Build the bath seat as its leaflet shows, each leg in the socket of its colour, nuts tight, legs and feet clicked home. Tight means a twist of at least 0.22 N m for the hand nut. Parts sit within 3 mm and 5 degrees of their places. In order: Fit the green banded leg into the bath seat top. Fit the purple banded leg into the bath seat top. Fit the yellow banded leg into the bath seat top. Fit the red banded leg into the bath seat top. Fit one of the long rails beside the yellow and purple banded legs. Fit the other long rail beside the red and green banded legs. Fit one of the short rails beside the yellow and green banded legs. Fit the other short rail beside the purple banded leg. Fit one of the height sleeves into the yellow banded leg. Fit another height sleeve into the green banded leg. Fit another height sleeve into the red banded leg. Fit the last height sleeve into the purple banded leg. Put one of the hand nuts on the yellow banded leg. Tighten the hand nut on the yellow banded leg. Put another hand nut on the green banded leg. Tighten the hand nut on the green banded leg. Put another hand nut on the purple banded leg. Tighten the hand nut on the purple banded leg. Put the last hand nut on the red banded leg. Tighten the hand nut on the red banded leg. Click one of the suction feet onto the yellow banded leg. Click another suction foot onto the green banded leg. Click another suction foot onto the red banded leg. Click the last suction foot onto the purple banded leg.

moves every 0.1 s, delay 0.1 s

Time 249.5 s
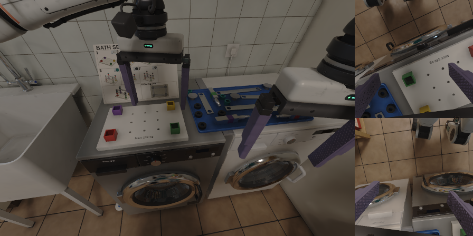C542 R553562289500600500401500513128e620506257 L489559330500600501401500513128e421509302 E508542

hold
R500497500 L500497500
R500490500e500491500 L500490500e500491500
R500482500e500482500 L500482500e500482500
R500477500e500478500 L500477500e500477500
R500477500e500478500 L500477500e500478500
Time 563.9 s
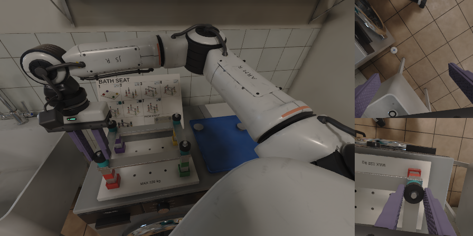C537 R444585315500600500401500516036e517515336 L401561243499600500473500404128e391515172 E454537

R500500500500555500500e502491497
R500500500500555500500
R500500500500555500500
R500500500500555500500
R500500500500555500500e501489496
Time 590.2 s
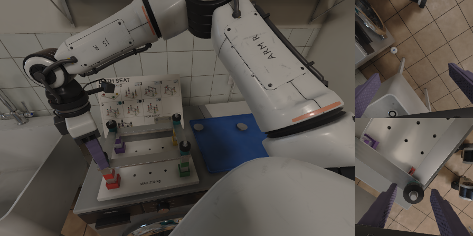C537 R445587315500600500562500422063e515495324 L401561243500600500473500404128e391515172 E454537

R501476501e506490495
R510472508e516490500
R520473518499501501500e527491506
R530481527499502501500
R536490532499502501500
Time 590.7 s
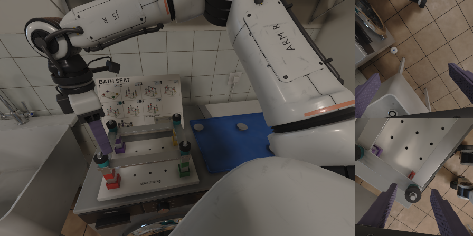C537 R453574322499600500561501420063e527490325 L401561243500600500473500404128e391515172 E454537

R538496534498502501500e543510519
R539498534498503501500e544518521
R539500534499503501500e544524521
R539502534499503501500e543528518
R539504534499503501500e541528513
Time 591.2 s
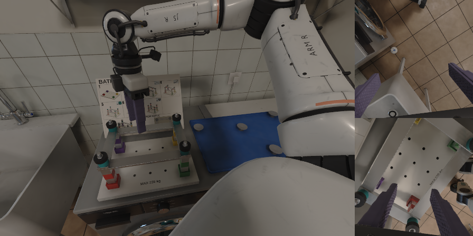C537 R474573341495600497557500418063e552500336 L401561243500600500473500404128e391515172 E454537

R538505534499503502500e539525508
R538506534499503502500e537527506
R538508534499504502500e533526503
R538510534499504502500
R537511534499503502500
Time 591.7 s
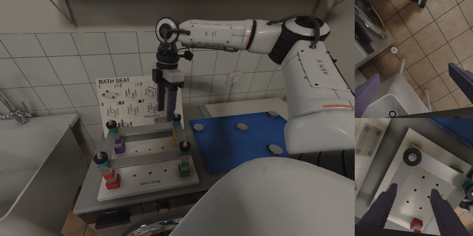C537 R495577360490599495551500414063e572515338 L401561243500600500473500404128e391515172 E454537

R537513533499503501500e523523498
R536515533499504501500
R536518533499504502500
R535520532499503502500
R533524530500503502500
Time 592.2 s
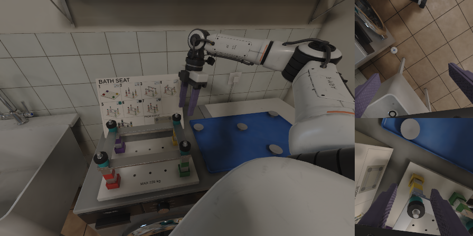C537 R515586378486599492546500411063e583526336 L401561243500600500473500404128e391515172 E454537

R531528528500503502500
R529533526500503501500
R525537523500503501500
R518538517500502501500
R512535511500501501500
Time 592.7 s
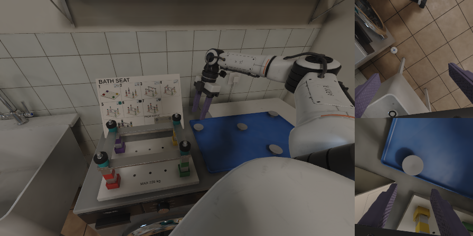C537 R529604391482598491541500409063e585532336 L401561243499600500473500404128e391515172 E454537

R506529506500501501500
R502522502
R501512501
hold
hold
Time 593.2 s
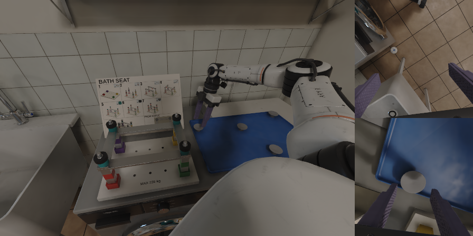C537 R531614392481598491541500409063e584534337 L401561243499600500473500404128e391515172 E454537

hold
R498509501
R497518501
R498520501e497508502
R500516501
R501512500
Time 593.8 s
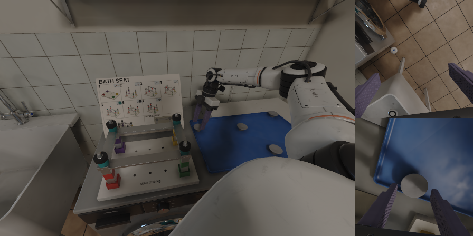C537 R530621393481598491541500409063e583536338 L401561243500600500473500404128e391515172 E454537

R500509500
R500507500
R500504500
R500502500
hold
